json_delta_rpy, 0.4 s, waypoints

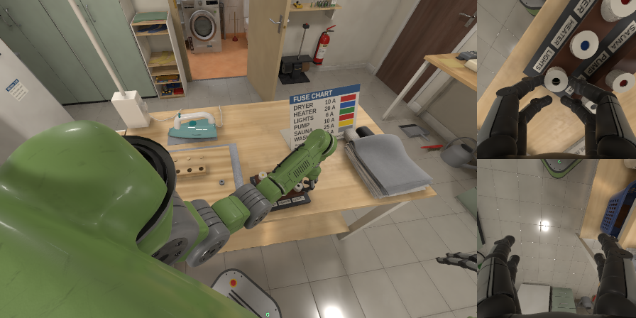R 468 -414 205, 0 1 -100, 58 81 1, 126, tips 18 -74 147, 18 74 147, -18 74 147, -18 -74 147. L 576 77 74, 0 0 -100, 5 100 0, 31, tips 18 22 146, 18 -24 147, -18 -14 144, -18 15 145. Base. Head 37 53. Camera 93 43 776, 48 37 -80, 60 -80 0

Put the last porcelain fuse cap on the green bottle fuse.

{"right": {"position": {"x": 0.2, "y": 0.1, "z": 0.0}, "ring": {"ring_x": 0.0, "ring_y": 0.1, "ring_z": 0.0}}, "left": {"position": {"x": -3.7, "y": -10.7, "z": -0.9}, "rotation": {"roll": -0.3, "pitch": -0.2, "yaw": -38.5}, "grip": 0.13, "thumb": {"thumb_x": -0.1, "thumb_y": -5.6, "thumb_z": -1.6}, "index": {"index_x": 0.0, "index_y": 9.4, "index_z": -2.4}, "middle": {"middle_x": 0.0, "middle_y": -0.6, "middle_z": 0.7}, "ring": {"ring_x": 0.0, "ring_y": -0.1, "ring_z": 0.0}}, "base": {"forward": -0.1, "left": 0.0, "turn_left": 0.0}, "head": {"pan": -0.1, "tilt": 0.0}}
